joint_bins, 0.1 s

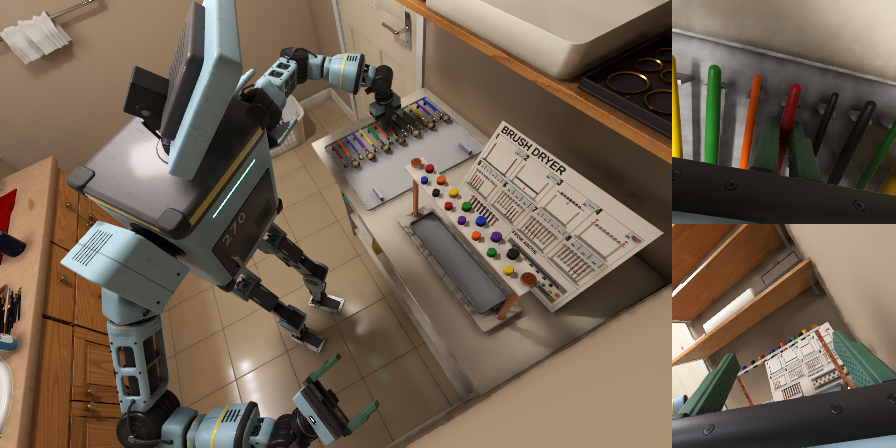R joints 29 50 -28 96 7 46 -111, 506 -249 222, 51 73 45, 86 -41 -31, 99. L joints 136 113 -134 93 77 -73 -54, 227 666 21, 1 0 -100, 64 77 1, 11. Torso joints 475. Base. Camera 632 -272 906, -38 42 -82, 89 41 -20

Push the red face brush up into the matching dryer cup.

128 128 128 128 128 128 128 231 126 129 133 130 128 125 128 0 128 128 128 128
